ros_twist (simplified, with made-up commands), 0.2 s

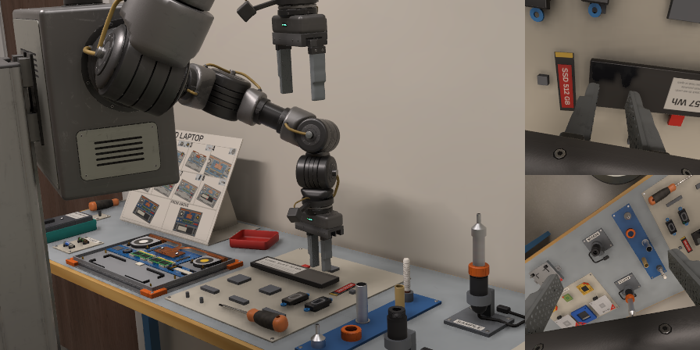R 369 -114 1291, 0 0 -100, 0 100 0, 110. L 546 211 857, -1 0 -100, -24 97 0, 29. Base. Camera -189 -1300 1457, 37 90 -23, 92 -39 -6

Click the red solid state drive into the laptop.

right_twist: {linear: {x: 0.000, y: 0.000, z: 0.000}, angular: {x: 0.00, y: 0.00, z: 0.00}}
right_gripper: {position: 0.110}
left_twist: {linear: {x: 0.148, y: -0.135, z: -0.020}, angular: {x: 0.01, y: -0.02, z: 0.56}}
left_gripper: {position: 0.029}
cmd_vel: {linear: {x: 0.000, y: 0.000}, angular: {z: 0.00}}
